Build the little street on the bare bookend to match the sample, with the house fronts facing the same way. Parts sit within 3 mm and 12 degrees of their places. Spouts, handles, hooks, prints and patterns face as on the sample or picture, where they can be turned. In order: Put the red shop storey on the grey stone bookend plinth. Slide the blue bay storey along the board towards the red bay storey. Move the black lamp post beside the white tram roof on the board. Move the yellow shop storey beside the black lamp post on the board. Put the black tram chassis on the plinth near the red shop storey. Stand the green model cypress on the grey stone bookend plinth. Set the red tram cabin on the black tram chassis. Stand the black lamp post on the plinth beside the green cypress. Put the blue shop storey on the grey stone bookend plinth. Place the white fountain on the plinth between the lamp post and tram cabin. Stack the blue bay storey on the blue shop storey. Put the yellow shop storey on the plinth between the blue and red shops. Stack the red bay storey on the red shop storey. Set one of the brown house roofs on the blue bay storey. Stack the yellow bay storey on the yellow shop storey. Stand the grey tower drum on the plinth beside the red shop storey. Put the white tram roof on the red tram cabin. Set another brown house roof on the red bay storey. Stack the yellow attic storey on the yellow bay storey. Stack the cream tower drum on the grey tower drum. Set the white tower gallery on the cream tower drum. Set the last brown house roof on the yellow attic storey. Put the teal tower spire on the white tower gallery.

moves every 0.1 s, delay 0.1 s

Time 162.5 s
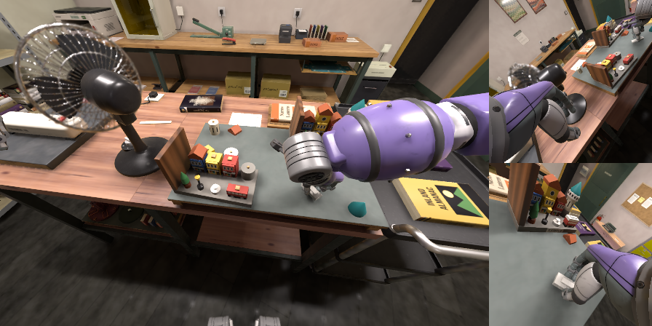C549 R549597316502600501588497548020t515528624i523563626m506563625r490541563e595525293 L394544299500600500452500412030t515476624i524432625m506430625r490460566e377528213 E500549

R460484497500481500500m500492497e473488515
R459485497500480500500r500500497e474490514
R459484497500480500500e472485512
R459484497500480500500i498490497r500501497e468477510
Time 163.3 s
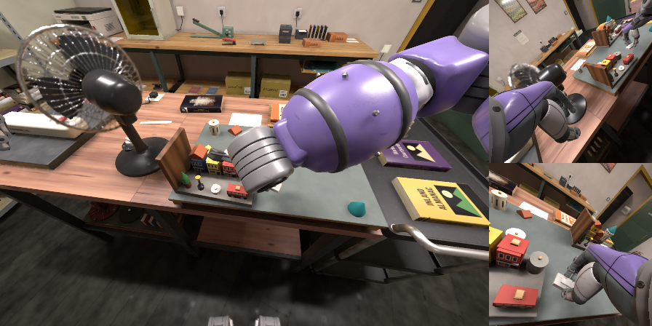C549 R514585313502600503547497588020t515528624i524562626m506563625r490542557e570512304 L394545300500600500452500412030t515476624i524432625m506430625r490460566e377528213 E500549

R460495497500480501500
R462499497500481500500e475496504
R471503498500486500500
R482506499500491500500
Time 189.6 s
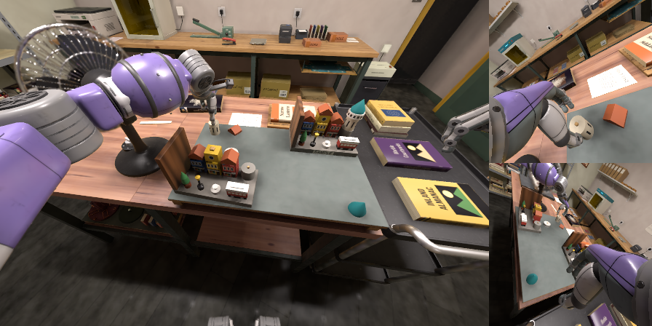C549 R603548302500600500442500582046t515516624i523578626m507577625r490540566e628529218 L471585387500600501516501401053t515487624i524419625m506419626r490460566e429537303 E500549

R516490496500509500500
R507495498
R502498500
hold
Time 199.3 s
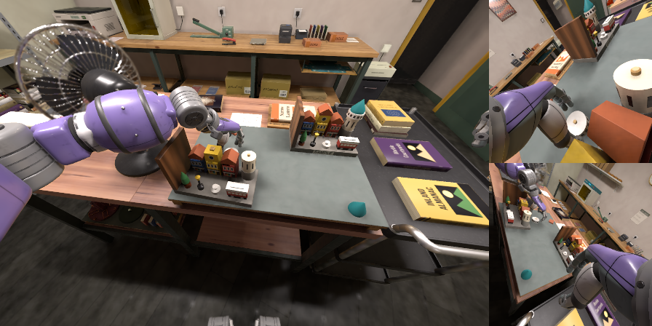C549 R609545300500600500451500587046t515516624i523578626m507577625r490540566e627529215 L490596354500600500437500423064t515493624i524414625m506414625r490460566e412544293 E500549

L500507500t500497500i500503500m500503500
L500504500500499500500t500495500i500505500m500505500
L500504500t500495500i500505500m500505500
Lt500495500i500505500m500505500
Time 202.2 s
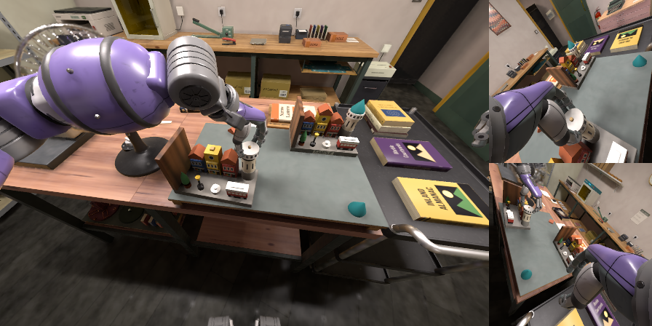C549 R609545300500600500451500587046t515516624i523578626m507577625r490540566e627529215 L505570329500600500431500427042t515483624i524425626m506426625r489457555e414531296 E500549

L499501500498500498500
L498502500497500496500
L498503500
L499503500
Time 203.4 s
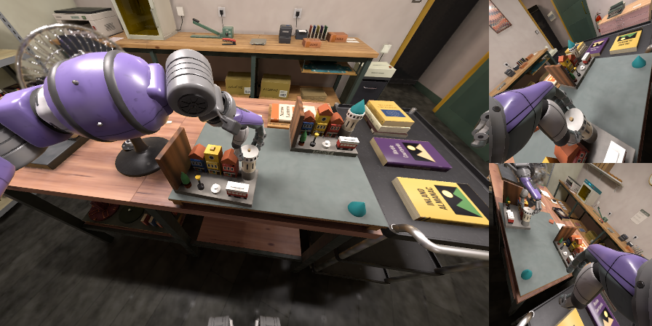C549 R609545300500600500451500587046t515516624i523578626m507577625r490540566e627529215 L505573329504600498431501427042t515483624i525426625m506427625r489457555e413534296 E500549

hold
hold
L500505499t502479496i499510498m500510498
L500501499t501500500i501500500m500501500
L500501500t500501500i500499500m500499500
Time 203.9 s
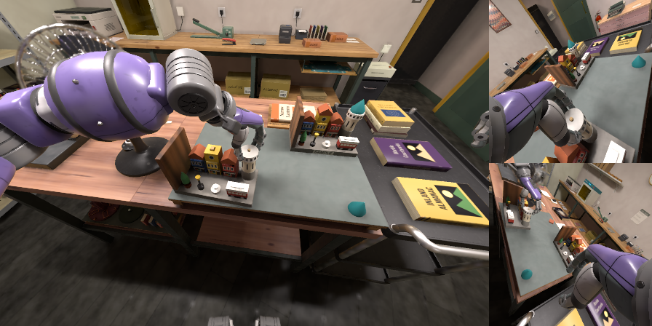C549 R609545300500600500451500587046t515516624i523578626m507577625r490540566e627529215 L504573329503600498431501427044t515484624i525425625m507426625r489457555e413534295 E500549

L500501500t500501500i500499500m500499500
Lt500501500i500498500m500498500
L500500499t500502500i500498500m500498500
L500499500t500507500i500492500m500491500r500502504
L500498500t500506500i499492500m500491500r501503506
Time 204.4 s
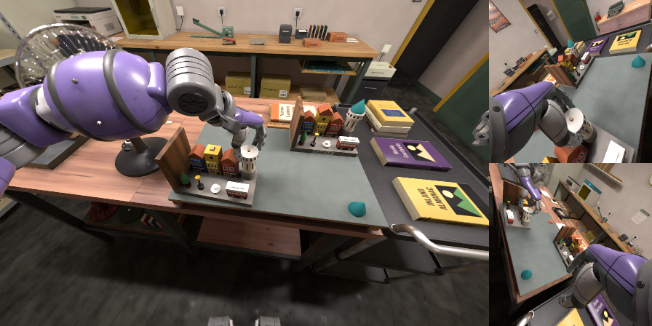C549 R609545300500600500451500587046t515516624i523578626m507577625r490540566e627529215 L504573329503600497431500428053t515488624i525421626m507421625r489457556e413534295 E500549

L500496500t500503500i499495500m500494500r501503507
L500493500t500497500i499501500m500501500r500501507
L500491500t501489500i500506500m500506500r500500504
L500490501t500497500i500501500m500502500r500500503
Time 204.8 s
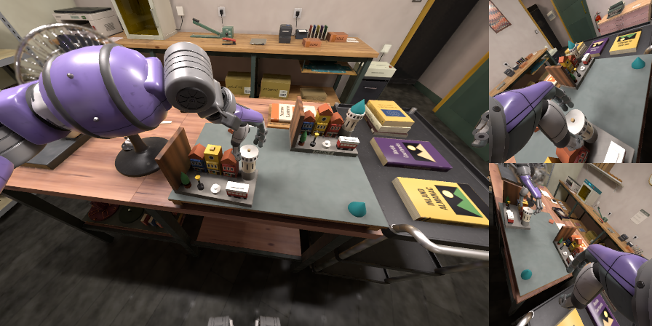C549 R609545300500600500451500587046t515516624i523578626m507577625r490540566e627529215 L504570329503600498431501428055t515488624i524418626m507418625r490460565e413533296 E500549

L499491505t500493500i500503500m500503500r500500501
L498492512t500502500i500499500m500499500
L495496524
L493500535501500500500i500499500m500499500
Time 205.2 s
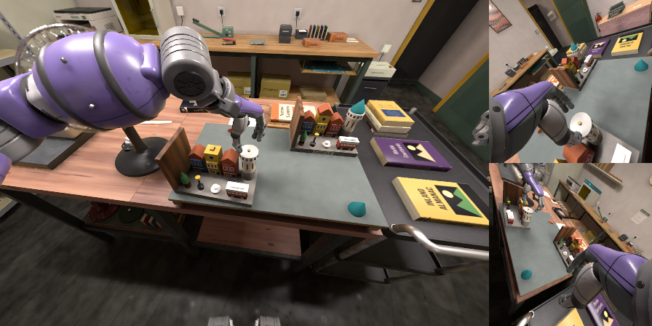C549 R609545300500600500451500587046t515516624i523578626m507577625r490540566e627529215 L504567332503600498431500428050t515485625i524419626m507419625r490460566e413531296 E500549

L491507542e506501503
L490512545501500501500
L490518546
L490523545501500501500
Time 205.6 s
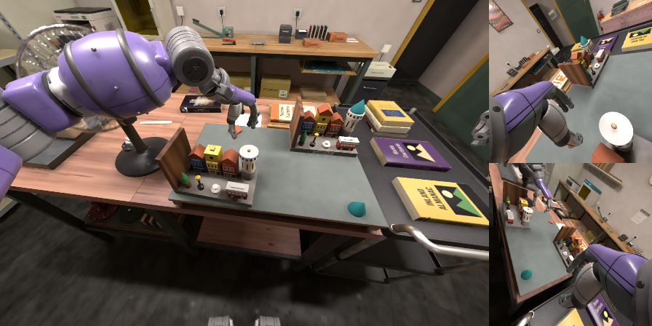C549 R609545300500600500451500587046t515516624i523578626m507577625r490540566e627529215 L500572352502600498431500428053t515487624i524419626m507419625r490460566e417533298 E500549

L490525546502500500500
L490526546
L490527546
L490525546502500501500
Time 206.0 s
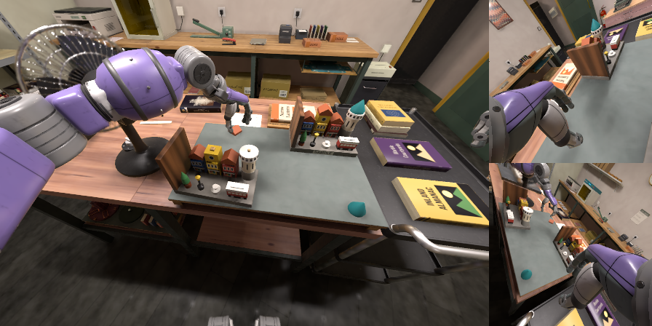C549 R609545300500600500451500587046t515516624i523578626m507577625r490540566e627529215 L495582371502600499431501428053t515487624i524419626m507419625r490460566e425539301 E500549

L491522544
L492520540
L494517530
L497512518
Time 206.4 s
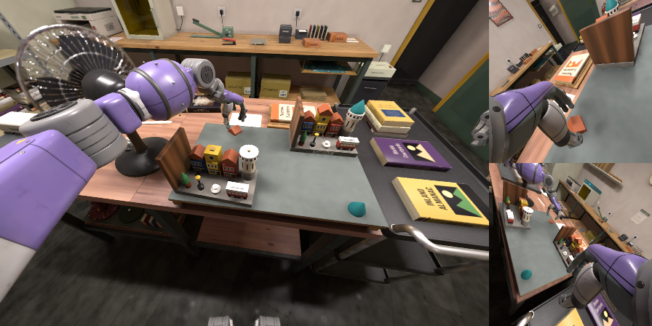C549 R609545300500600500451500587046t515516624i523578626m507577625r490540566e627529215 L492590385502600500431501428053t515487624i524419626m507419625r490460566e436541304 E500549

L499506509
hold
hold
hold
L500504500
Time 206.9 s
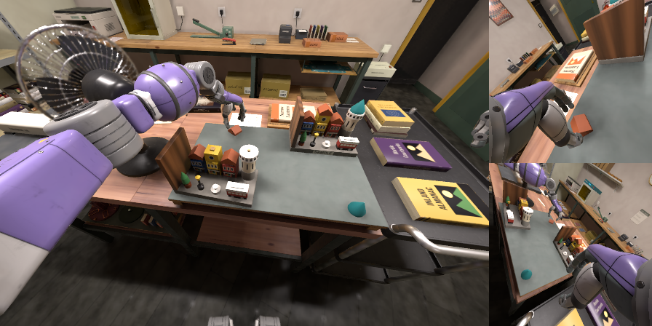C549 R609545300500600500451500587046t515516624i523578626m507577625r490540566e627529215 L492592389502600501431502428053t515487624i524419626m507419625r490460566e442542305 E500549

L500509500
L500515500501500500500
L500517501
L500515500
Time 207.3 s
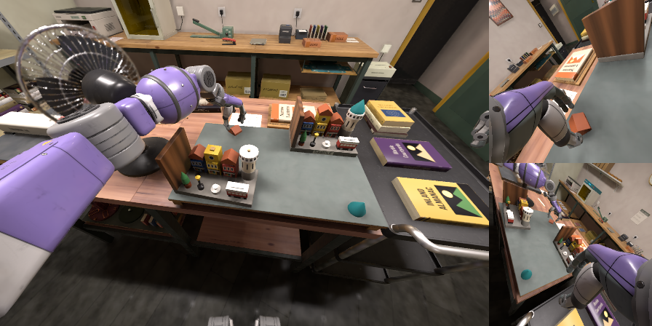C549 R609545300500600500451500587046t515516624i523578626m507577625r490540566e627529215 L491596389501600502431502428053t515487624i524419626m507419625r490460566e443545305 E500549

L500511500t500497500i500503500m500503500
L500508500t500495500i500505500m500505500
L500504500i500505500m500505500
Lt500496500i500506500m500505500
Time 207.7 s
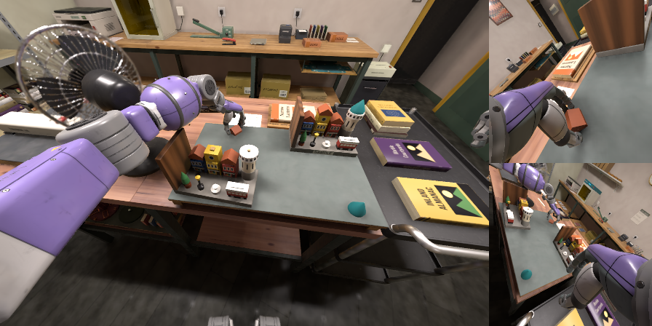C549 R609545300500600500451500587046t515516624i523578626m507577625r490540566e627529215 L491600389501600502431502428048t515484625i524421626m507421625r490460566e444546305 E500549

Lt500496500i500506500m500505500
Lt500496500i500506500m500505500
Lt500496500i500506500m500505500
L500496500t500499500i500502500m500501500
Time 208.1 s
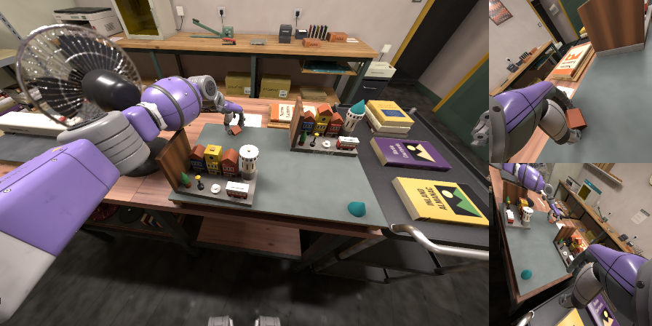C549 R609545300500600500451500587046t515516624i523578626m507577625r490540566e627529215 L491600389501600502431502428038t515481625i524428626m507428625r490460566e444546305 E500549

L500492499t501485497i499507498m500505498r500500498e495493502
L499486495500498500500t502470491i498513496m499511495r500500497
L498483489500496500500t504462486i498518494m499516494r500500497
L494478478500493500500r500500497
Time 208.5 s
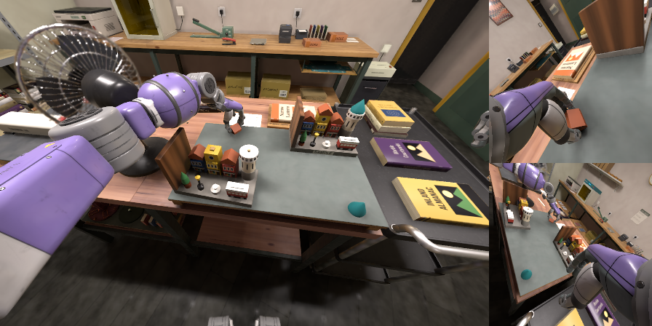C549 R609545300500600500451500587046t515516624i523578626m507577625r490540566e627529215 L491597388501600502431502427035t515479624i524429625m506429625r490460564e441544305 E500549

L492476466500490500500t504463487i498520494m499518494r500500497
L491473459499489500500t504464487i498521494r500500497
L492472459499489500500r500499497
L492470459499488500500
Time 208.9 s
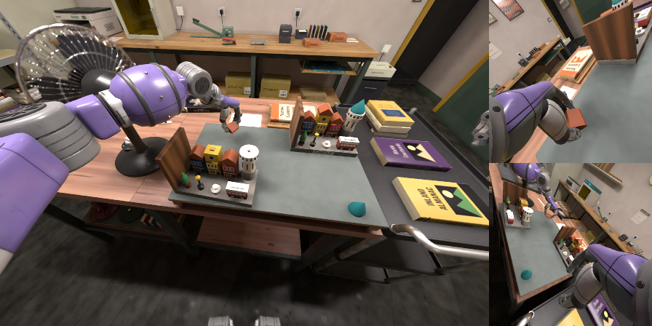C549 R609545300500600500451500587046t515516624i523578626m507577625r490540566e627529215 L488586374501600502443502418034t515478624i524430625m506429625r490460560e420538299 E500549

L492471459499488500500t504463486r500499497e471483486
L492471459500488500500
L491474459499488500500
L491478459499488500500r500499499
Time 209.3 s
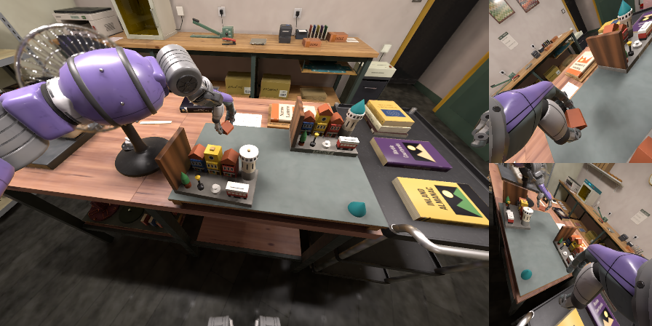C549 R609545300500600500451500587046t515516624i523578626m507577625r490540566e627529215 L485576359500600503455503411034t515478624i524430625m506429625r490459557e411534294 E500549

L491482460499488500500
L492489460499488500500
L492497462499489500500e489494491
L494503472499492500500
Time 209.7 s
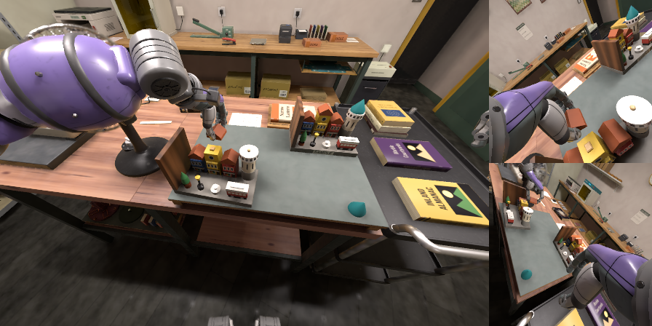C549 R609545300500600500451500587046t515516624i523578626m507577625r490540566e627529215 L481569340501600503473503404034t515478624i524430625m506429625r490458556e403530289 E500549

L496506482499495500500
L499505492499497500500
hold
hold
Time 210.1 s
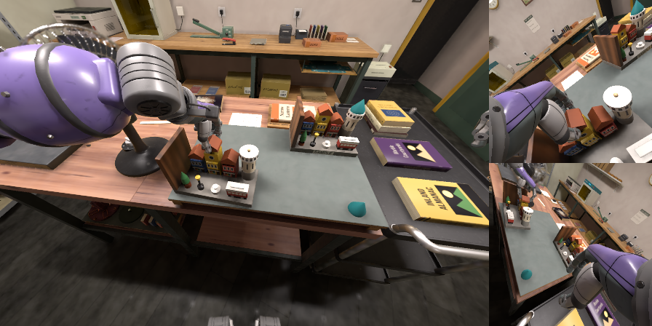C549 R609545300500600500451500587046t515516624i523578626m507577625r490540566e627529215 L480570334501600502480502402034t515478624i524430625m506429625r490458556e402530287 E500549

L500500500
hold
L499501500
L499502500
L500503499
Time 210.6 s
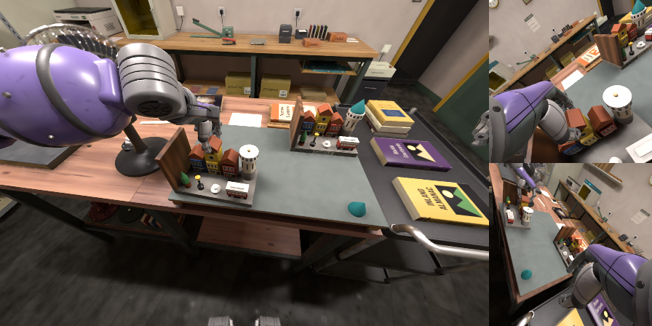C549 R609545300500600500451500587046t515516624i523578626m507577625r490540566e627529215 L480571334501600502480502402034t515478624i524430625m506429625r490458556e402530287 E500549

L500503499501500500500
L500505500
L500507500
L500510500
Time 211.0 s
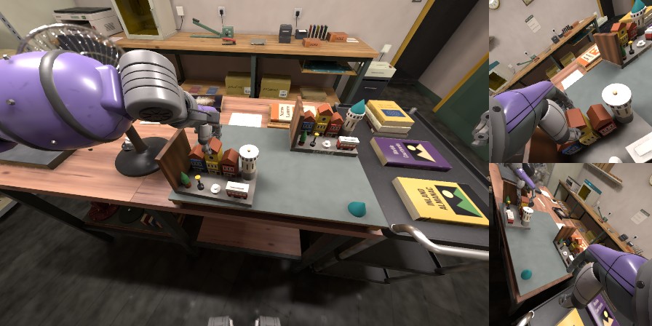C549 R609545300500600500451500587046t515516624i523578626m507577625r490540566e627529215 L480573334501600503480503402034t515478624i524430625m506429625r490458556e401532287 E500549

L500511500
L500510500
hold
hold
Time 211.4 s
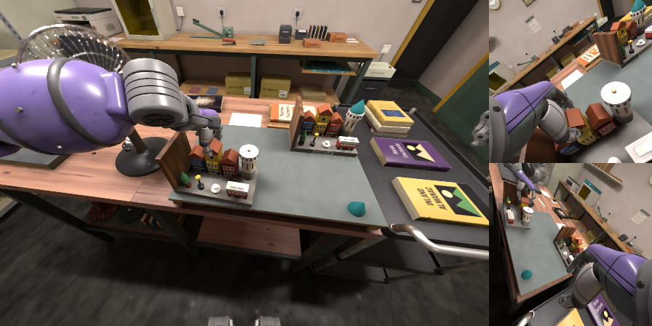C549 R609545300500600500451500587046t515516624i523578626m507577625r490540566e627529215 L480574334501600504480504402034t515478624i524430625m506429625r490458556e401532287 E500549

R496504502499499500500 L499505500t502480495i498510497m500509497
R491509502498498499500 L499501500t500499500i500500501m500501500
R484516503498497498500 L499501500t500501500i500499500m500499500
R480521503497496498500 L500501500t500501500i501499500m500499500
R478527502497495499500e501503503 Lt500501500i500498500m500498500
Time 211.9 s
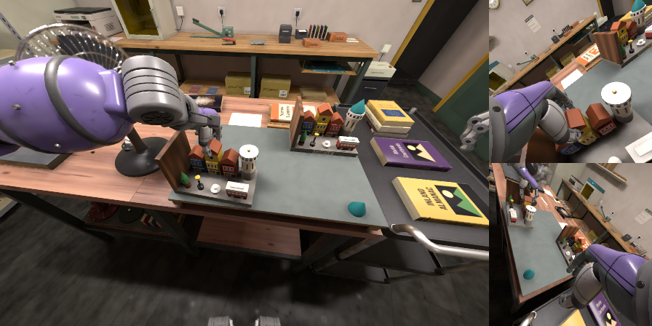C549 R605549301502600498449503586046t515516624i523578626m507577625r490540566e627529215 L480573334501600503480503402038t515481624i524428626m506428625r490458556e401532287 E500549

R478531502497495499500 L500500500t500502500i500497500m500497500
R478535503497495498500 L500499500t500508500i500492500m500491500r500501504
R478538502497495498500 L500499500t500506500i500494500m500493500r500502506
R478537502498495498500 L500495500t500503500m500497500r500502506
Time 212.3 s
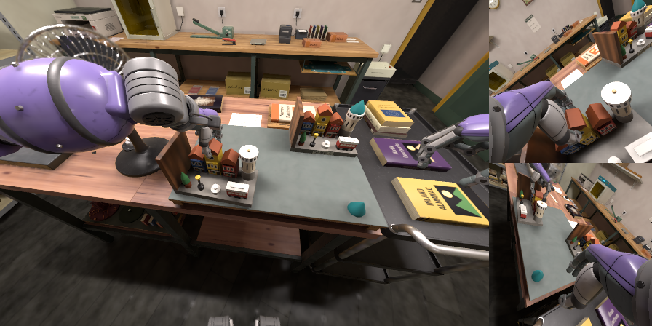C549 R597561302504600494443508582046t515516624i523578626m507577625r490540566e627530217 L480574334501600503480503402045t515484624i524424626m506423625r490458557e401532287 E500549

R478537502498495498500 L500491500r500501505
R478535502497495498500 L500486500t500499500r500500504
R478533502497495498500 L499482500
R477529503497495498500 L495481498
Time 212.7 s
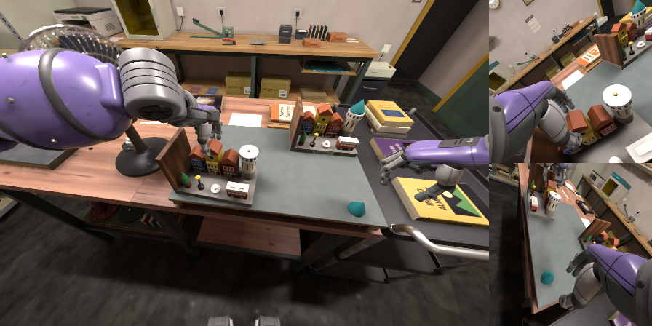C549 R588576302508599490438512578046t515516624i523578626m507577625r490540566e628529221 L480570334501600503480503402051t515487624i524421626m506420625r490460565e402531287 E500549

R478524502498495498500 L487483495500501500500
R482517502498496498500 L475485490499503500500
R487512501499497499500 L463486485499504500500
R493506500 L455487482499504500500
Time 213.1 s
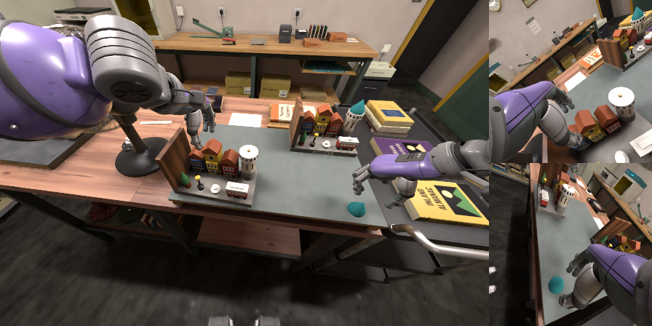C549 R579587303512598487433518572046t515516624i523578626m507577625r490540566e628529231 L472562331501600502478502403051t515486624i524421626m506420625r490460566e394527279 E500549

R498502499500499500500 L451488481500505501500
L449489480499505501500
L449490480499505500500
L449489480499505500500
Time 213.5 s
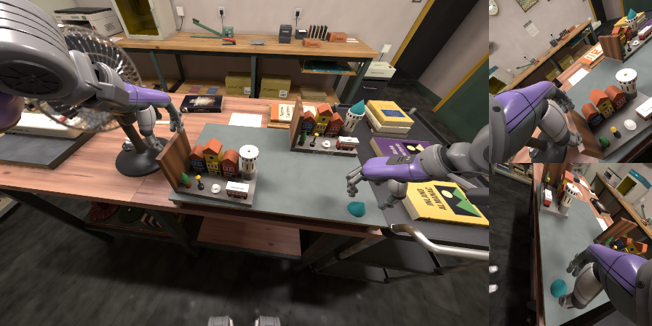C549 R578588303512598487432518571046t515516624i523578626m507577625r490540566e628529231 L455558324500600502472502404051t515486624i524421626m506420625r490460566e384527264 E500549

L449489479499505500500
L449489479499505500500
L449490480499505501500
L448489481499505501500e496502453
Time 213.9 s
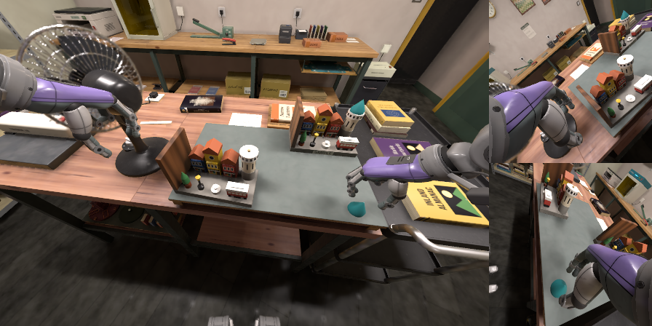C549 R578588303512598487432518571046t515516624i523578626m507577625r490540566e629529231 L435554315501600501465501406051t515486624i524421626m506420625r490460566e376526239 E500549

L450490481499505500500e500504460
L449489480499505500500e502505465
L451489480500505501500e503504471
L454491482500505501500
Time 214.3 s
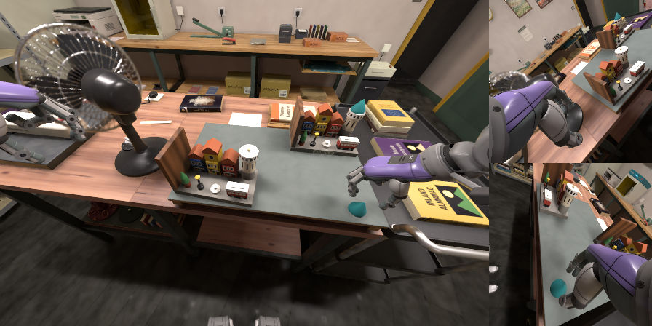C549 R578587303512598487432518571046t515516624i523578626m507577625r490540566e629529231 L413548307501600501459501409051t515486624i524421626m506420625r490460566e376526221 E500549

L457491483499505501500
L468493488
L481494493499502501500
L491497497
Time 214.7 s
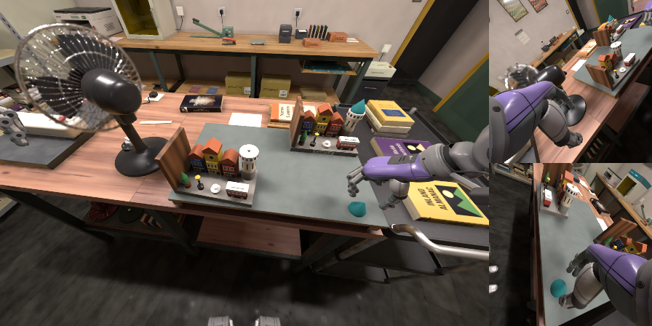C549 R578588303512598487432518571046t515516624i523578626m507577625r490540566e629529231 L396545300500600500453500412051t515486624i524421626m506420625r490460566e377527213 E500549

hold
L500500500500500500500
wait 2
R500503501
R500507501500500499500
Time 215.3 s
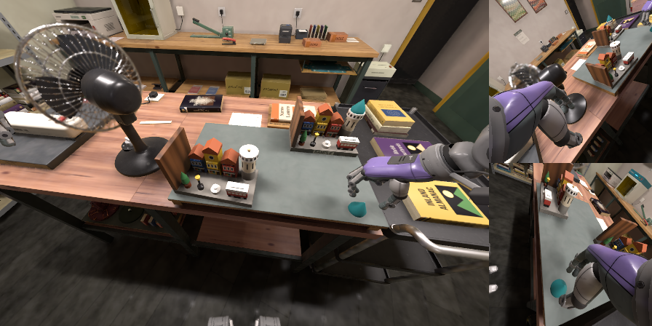C549 R578588303512598487432518571046t515516624i523578626m507577625r490540566e628529231 L394544299500600500452500412051t515486624i524421626m506420625r490460566e377527213 E500549

R500513500
R499517500
R500518500
R500517500
